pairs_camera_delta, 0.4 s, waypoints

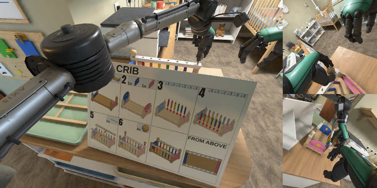R 391 -116 461, -10 66 74, -91 -37 20, 39, tips 15 20 124, 24 74 125, 6 74 125, -10 40 66, -21 39 60. L 241 -155 530, 5 69 72, -62 59 -52, 22, tips 15 -27 124, 24 -63 125, 6 -65 125, -10 -42 60, -22 -41 54. Base. Head 11 34. Camera 453, -4 -70 -71

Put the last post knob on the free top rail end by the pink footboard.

R: position x=+0 y=+0 z=+0 rotation rx=+0.0 ry=+0.0 rz=-0.2 grip=+1 thumb thumb_x=+0 thumb_y=+0 thumb_z=+0 ring ring_x=+0 ring_y=+0 ring_z=-1 little little_x=+0 little_y=+0 little_z=+0 | L: position x=+0 y=+3 z=+4 grip=-15 thumb thumb_x=+0 thumb_y=-6 thumb_z=-1 index index_x=+0 index_y=+2 index_z=-1 middle middle_x=+0 middle_y=+4 middle_z=-1 ring ring_x=+0 ring_y=+0 ring_z=+0 little little_x=+1 little_y=+0 little_z=+0 | base forward=+0 left=+0 turn_left=+0.0
